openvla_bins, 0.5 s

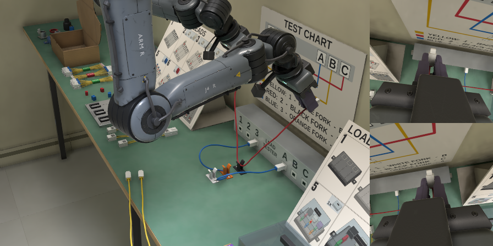R 307 -48 1217, 51 59 63, 45 45 -77, 14. L 186 -170 1427, 51 59 63, 44 45 -77, 14. Base. Camera 829, 0 -86 -50

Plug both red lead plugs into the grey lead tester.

115 188 140 113 114 153 0 104 177 158 113 113 153 0 128 128 128
